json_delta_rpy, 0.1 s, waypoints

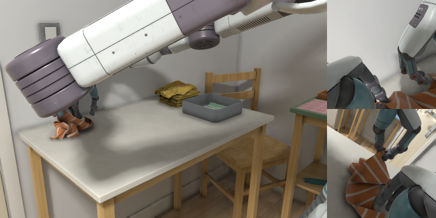R 894 48 42, 0 0 -100, 21 98 0, 38, tips 21 29 153, 30 88 155, 6 88 155. L 857 189 91, 11 0 -99, -99 1 -11, 0, tips 21 -51 151, 30 -67 154, 6 -66 152. Camera -117 753 439, 61 -73 -30, -77 -64 0

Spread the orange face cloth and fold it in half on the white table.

{"right": {"position": {"x": 1.1, "y": -0.5, "z": -13.2}, "rotation": {"roll": 0.3, "pitch": -0.1, "yaw": -0.8}, "thumb": {"thumb_x": -0.1, "thumb_y": 0.5, "thumb_z": 0.0}, "index": {"index_x": -0.1, "index_y": -0.8, "index_z": -0.1}, "middle": {"middle_x": 0.1, "middle_y": -0.9, "middle_z": -0.1}}, "left": {"position": {"x": 0.3, "y": -0.7, "z": -0.3}, "rotation": {"roll": 0.1, "pitch": -0.5, "yaw": 0.0}, "grip": 0.01, "thumb": {"thumb_x": 1.9, "thumb_y": -10.9, "thumb_z": -4.0}, "index": {"index_x": -0.6, "index_y": 8.8, "index_z": -3.2}, "middle": {"middle_x": 0.0, "middle_y": 0.7, "middle_z": -0.3}}}
